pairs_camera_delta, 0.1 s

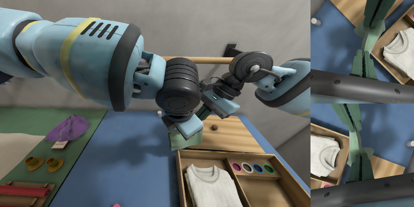R 148 61 373, -40 74 54, -47 -67 57, 2. L 85 82 346, 23 53 82, 48 67 -57, 3. Base. Head 0 38. Camera 481, 0 -79 -61

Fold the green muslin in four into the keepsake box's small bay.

R: position x=+0 y=+0 z=+0 rotation rx=+0.0 ry=+0.0 rz=-0.1 grip=-2 | L: position x=+0 y=+0 z=+0 rotation rx=+0.1 ry=+0.1 rz=+0.1 grip=+2 | base forward=+0 left=+0 turn_left=+0.0 | head pan=+0.0 tilt=+0.1
